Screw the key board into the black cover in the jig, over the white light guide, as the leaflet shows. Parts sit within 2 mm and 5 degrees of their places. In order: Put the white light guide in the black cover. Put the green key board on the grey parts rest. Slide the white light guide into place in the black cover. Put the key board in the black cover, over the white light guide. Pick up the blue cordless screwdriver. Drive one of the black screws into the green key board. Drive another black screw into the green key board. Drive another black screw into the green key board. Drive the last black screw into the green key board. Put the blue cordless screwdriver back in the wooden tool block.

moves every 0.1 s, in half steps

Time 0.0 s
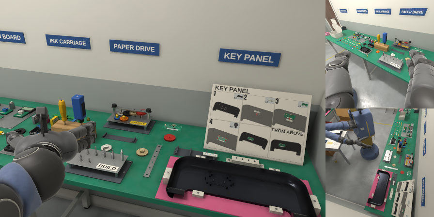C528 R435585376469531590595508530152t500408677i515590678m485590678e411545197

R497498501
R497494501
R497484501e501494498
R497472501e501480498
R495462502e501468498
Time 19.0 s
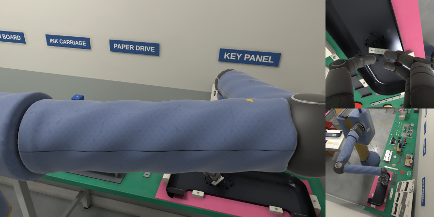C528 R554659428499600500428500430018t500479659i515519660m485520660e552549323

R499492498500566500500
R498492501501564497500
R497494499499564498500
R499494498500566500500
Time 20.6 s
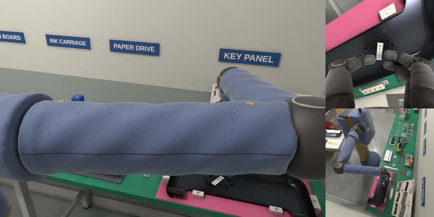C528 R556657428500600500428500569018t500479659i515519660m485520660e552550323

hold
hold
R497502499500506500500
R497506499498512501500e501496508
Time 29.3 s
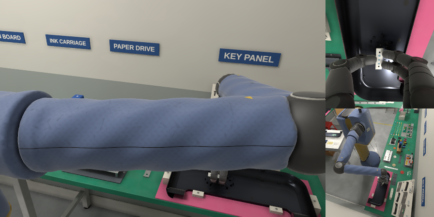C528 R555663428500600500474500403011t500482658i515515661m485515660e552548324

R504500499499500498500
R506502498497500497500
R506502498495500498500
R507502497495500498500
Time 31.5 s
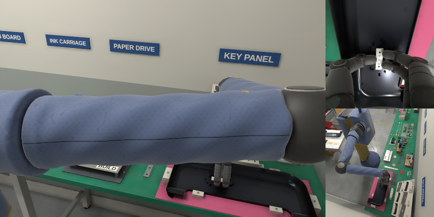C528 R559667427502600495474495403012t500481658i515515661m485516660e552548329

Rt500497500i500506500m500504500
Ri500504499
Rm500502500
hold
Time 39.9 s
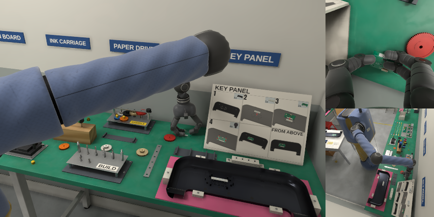C528 R534669511515599500401515504020t500478659i515520660m485520660e529542411

R513500482
R510500486m500501501
R506498489
R502490493500498500500
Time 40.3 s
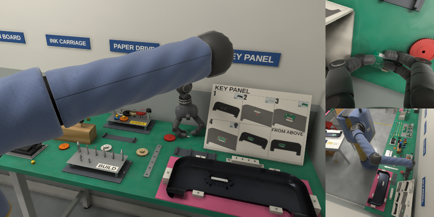C528 R536669508515599500401515504020t500478659i515520660m485520660e531542409

R497480499498494501500
R494474500496482501500e491482510
R491476504494468502500e491484510
R491478504495454504500m500499500e494486507
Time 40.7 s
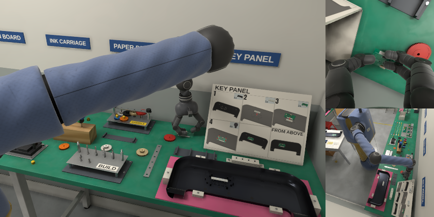C528 R535665509514599500402514487020t500478659i515520660m485521661e530539409

R490482502494444507500t500496499i500504500m500504499
R490484502492442507500t500488500i500513500m500512499
R491484504492440507500t500486501i500514501m500514500
R489486504495440508500
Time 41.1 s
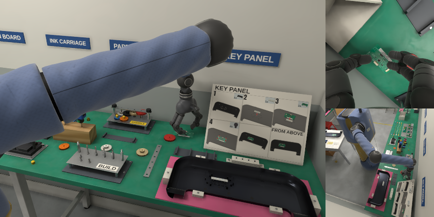C528 R534663510509600499416507446042t500467659i515532660m485531660e529535409

R489488504497442508500e501510502
R489488504497442508500e501512502
R489488504497440510500
R487488505499444509500
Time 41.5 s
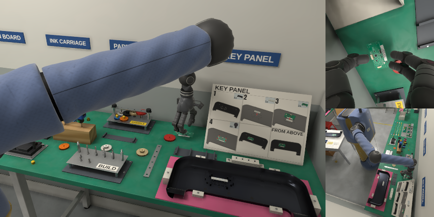C528 R532661511503600500446502416049t500463660i515534661m485534660e529535409

R485490506498448507500
R487490505500456504500e495508510
R487492505501468502500e499520509
R492496501500480500500e500520506
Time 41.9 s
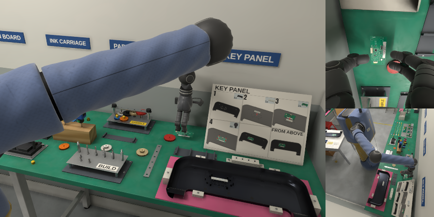C528 R529660512500600500473500404049t500463660i515534661m485534660e529535409

R492498501500488500500
R494498502
R496500500
hold
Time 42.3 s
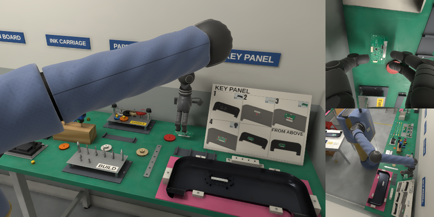C528 R529660512500600500476500403049t500463660i515534661m485534660e529535410

hold
hold
R500506500
R503516501500502500500
R503528501
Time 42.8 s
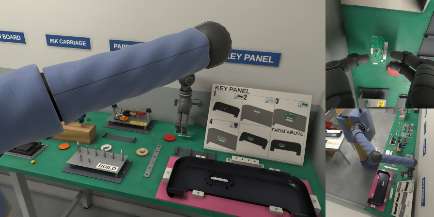C528 R529663513500600500475500403049t500463660i515534661m485534660e529537410

R502534499500502500500
R499530498500502500500
R497522499
R497514499
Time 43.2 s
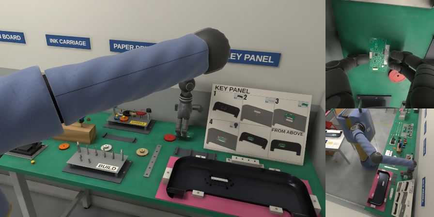C528 R530670513500600500474500403049t500463660i515534661m485534660e529541412

R497508499
R497504499
hold
hold
Rt500505500i500495500m500495500
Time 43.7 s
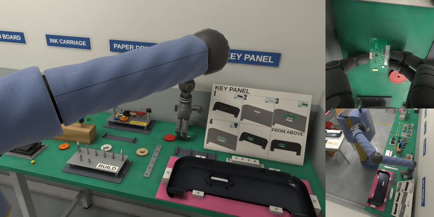C528 R530670513500600500474500403048t500464659i515535660m485535660e528542412

hold
hold
Ri500499500m500499500
Rt500504499i500498499m500498499
Rt500506498i500497499m500497499
Rt500507497i500495498m500495498
hold
hold
Rt500506498
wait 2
R499496496
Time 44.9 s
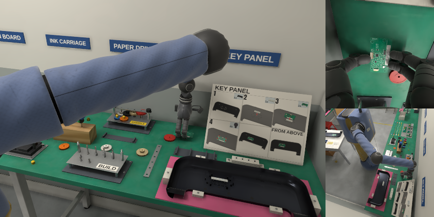C528 R530670513500600500474500403043t500467659i515533660m485533660e528542412

R499488496
R497472499
R497452499
R497432497509500495500
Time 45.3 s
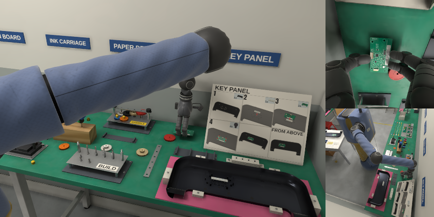C528 R530666513500600500474500403043t500467659i515532660m485533660e529539411

R496418495520500486500e527458442
R499416485531500480500e541458411
R500426472538500475500e547472394
R504444455539500472500
